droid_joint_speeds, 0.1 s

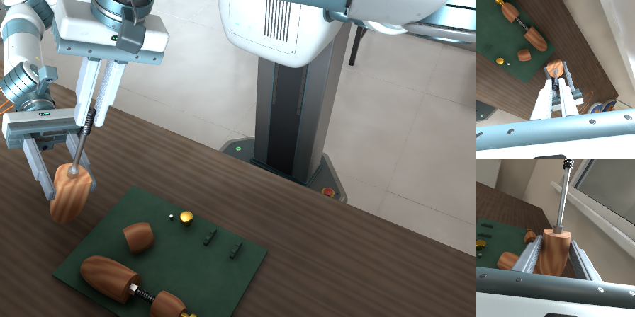R joints 66 47 -72 106 -75 17 -54, 685 -37 188, 41 89 -19, 87 -32 38, 57. L joints 121 26 -99 97 109 -69 -50, 636 12 340, 28 -32 -91, 79 -45 41, 15. Torso joints 581. Base. Camera 893 441 748, -56 -37 -74, -56 83 1

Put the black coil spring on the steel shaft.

[0.00, 0.00, 0.00, 0.00, 0.00, 0.00, 0.00, 0.63, -0.13, -0.05, -0.05, 0.03, -0.14, 0.12, 0.07, 0.91, 0.000, 0.000, 0.000, 0.00]
